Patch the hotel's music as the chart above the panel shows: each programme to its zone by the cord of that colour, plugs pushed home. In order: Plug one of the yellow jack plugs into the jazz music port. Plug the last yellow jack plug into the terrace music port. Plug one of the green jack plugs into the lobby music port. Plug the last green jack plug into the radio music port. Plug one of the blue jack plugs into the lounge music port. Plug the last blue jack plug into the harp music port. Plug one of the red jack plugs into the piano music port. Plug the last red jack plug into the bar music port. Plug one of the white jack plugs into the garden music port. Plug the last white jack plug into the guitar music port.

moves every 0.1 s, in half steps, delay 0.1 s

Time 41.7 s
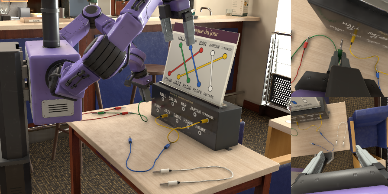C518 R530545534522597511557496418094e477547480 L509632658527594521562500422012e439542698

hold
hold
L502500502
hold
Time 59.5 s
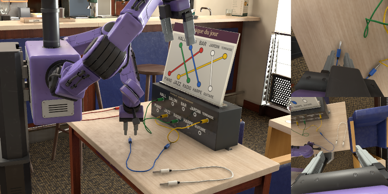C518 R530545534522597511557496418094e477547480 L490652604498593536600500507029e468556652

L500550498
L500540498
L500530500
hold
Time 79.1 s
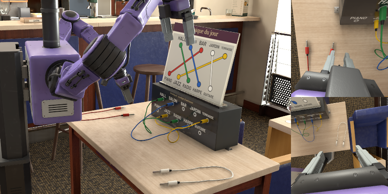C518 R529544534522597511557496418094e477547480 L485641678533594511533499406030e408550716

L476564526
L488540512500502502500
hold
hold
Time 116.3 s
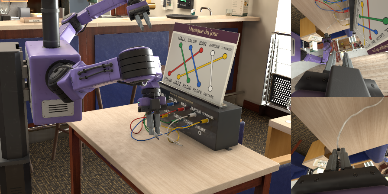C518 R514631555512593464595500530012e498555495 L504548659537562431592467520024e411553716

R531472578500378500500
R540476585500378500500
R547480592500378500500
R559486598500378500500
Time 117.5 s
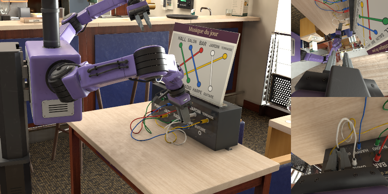C518 R547634599532593516453501588012e507557513 L504548660538562431592467520024e411553716

R520594511
R509562503502498500500
R502536498
hold
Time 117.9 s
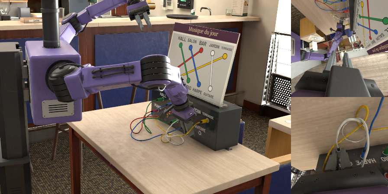C518 R552650602532593520447500585012e511564518 L504548659538562431592467520024e411553716

hold
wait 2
R500500500
R502500502
R507500505
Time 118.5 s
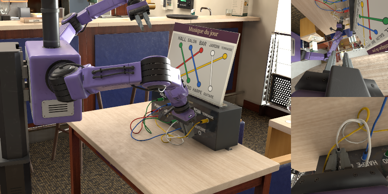C518 R552651602532593520447500585012e511565518 L504548659537562431592467520024e411553716

R509502507
R511502508
R511500508
R513500508
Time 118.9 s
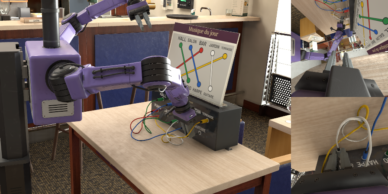C518 R553651603531593520447500585012e511565519 L504548659537562431592467520024e411553716

R511498508
R513500508
R513500508
R513500508
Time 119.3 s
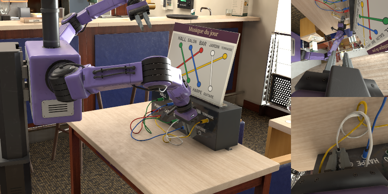C518 R555651604532593520447500585012e512566521 L504548659538562431592467520024e411553716

R513500506
R513500508
R516500510
R518500509500502498500
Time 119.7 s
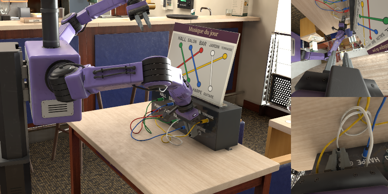C518 R556651605531593520446500584012e512566522 L504548659538562431592467520024e411553716

R516500510
R518500509
R520502511
R522502513
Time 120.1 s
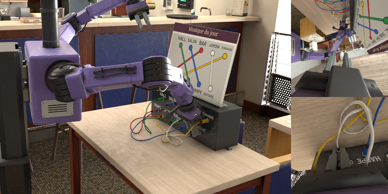C518 R557651606531593519447500585012e512566524 L503548659538562431592466520024e411553716

R524502512
R522502513
hold
hold
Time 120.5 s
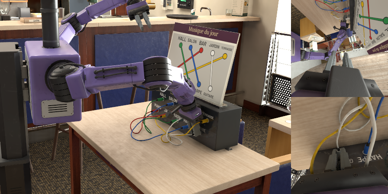C518 R559651607531593519447500585012e513567525 L504548659538562431592467520024e411553716

R509502503
R504502501
R502502498
R497500496
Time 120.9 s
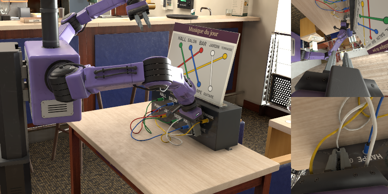C518 R560651607531593519447500585012e513567526 L504548659538562431592466520024e411553716

hold
hold
hold
hold
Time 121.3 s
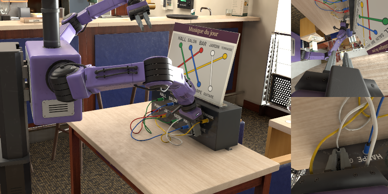C518 R560651607532593520447500585012e513567525 L504548660538562431592467520024e411553716

R497500496500500500511
L500500498
R498500498
hold
R496490499
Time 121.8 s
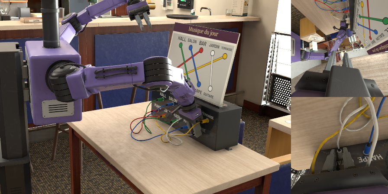C518 R559651607532593520447500585023e513567524 L504548659538562431592467520024e411553716

R489470494
R475442484
R457416473e482460452
R441396461500500500536
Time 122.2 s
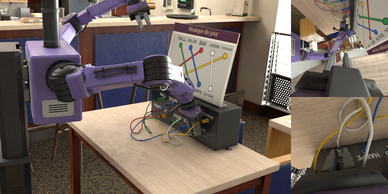C518 R559649606532593520447500585023e512565523 L504549660537562431592467520024e411553716

R425382451
R414378445
R407378442
R407386442
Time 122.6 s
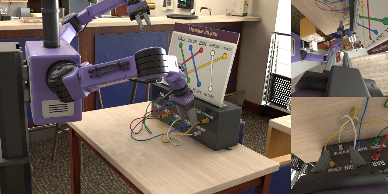C518 R550634601532592520447500585059e507556511 L504549660537562431592467520024e411553716

R416400447
R430418455
R444434465
R459454474
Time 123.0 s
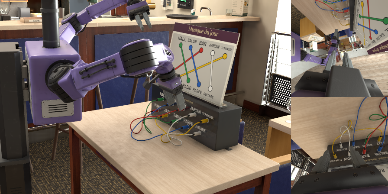C518 R535615592533592520447500585059e498550500 L504548659537562431592467520024e411553716

hold
hold
hold
hold
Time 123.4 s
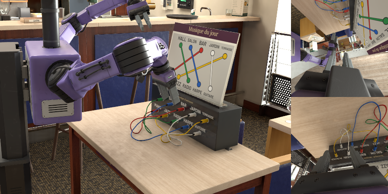C518 R530609588532592520447500585059e495549496 L504548659537562431592467520024e411553716

hold
hold
hold
hold
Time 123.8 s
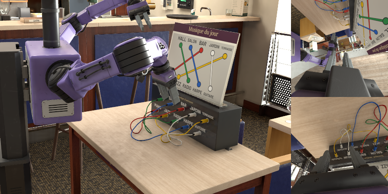C518 R530609588532593520447500585059e495549496 L504549659537562431592467520024e411553716

hold
hold
hold
hold
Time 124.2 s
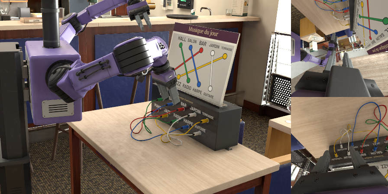C518 R530609588532593520447500585059e495549496 L504549659537562431592467520024e411553716

hold
hold
hold
hold
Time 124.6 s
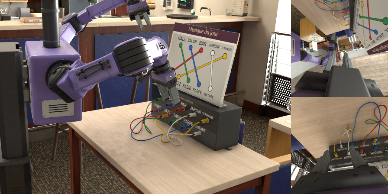C518 R530609588532593520447500585059e495549496 L504548659537562431592467520024e411553716

done
